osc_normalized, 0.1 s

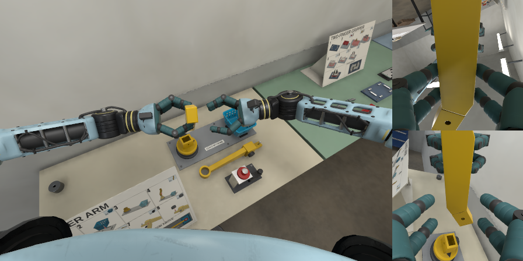R 443 -33 347, -8 97 -24, 91 17 39, 56, tips 18 -36 131, 19 36 131, -19 36 131, -19 -36 131. L 411 43 393, 18 -98 0, 91 17 38, 37, tips 19 26 130, 19 -27 131, -19 -27 131, -19 27 131. Base. Head 3 57. Camera 124 4 764, 54 3 -84, 5 -100 0

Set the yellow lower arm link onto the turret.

[0.000, 0.000, 0.000, 0.000, 0.000, 0.000, -0.05, 0.000, 0.016, 0.000, 0.000, -0.018, 0.001, 0.000, -0.020, 0.001, 0.000, 0.020, 0.000, 0.000, 0.000, 0.000, 0.000, 0.000, 0.000, 0.60, 0.000, 0.000, 0.000, 0.000, 0.000, 0.000, 0.000, 0.000, 0.000, 0.000, 0.000, 0.000, 0.000, 0.000, 0.000, 0.000, 0.000]
